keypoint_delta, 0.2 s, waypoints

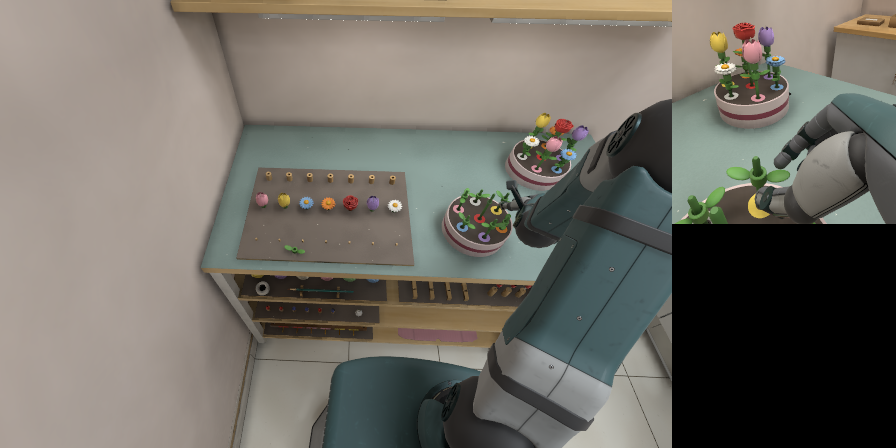R 451 666 528, -20 74 64, 96 0 30, 12, tips 16 27 124, 15 66 125, 7 43 74. Camera 790, 0 82 57, 100 0 0

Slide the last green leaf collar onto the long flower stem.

R497469499504499502496499500t500500500i499500500m500500499
